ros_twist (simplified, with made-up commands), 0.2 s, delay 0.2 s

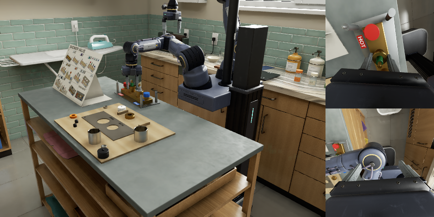R 371 70 346, 0 0 -100, 0 -100 0, 110. L 340 403 63, 0 0 -100, -40 -91 0, 42. Base. Camera -947 1272 563, 70 -60 -38, -65 -76 1

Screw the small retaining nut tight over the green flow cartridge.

right_twist: {linear: {x: 0.000, y: 0.000, z: 0.000}, angular: {x: 0.00, y: 0.00, z: 0.00}}
right_gripper: {position: 0.110}
left_twist: {linear: {x: 0.000, y: 0.000, z: 0.000}, angular: {x: 0.00, y: 0.00, z: 0.00}}
left_gripper: {position: 0.052}
cmd_vel: {linear: {x: 0.000, y: 0.000}, angular: {z: 0.00}}
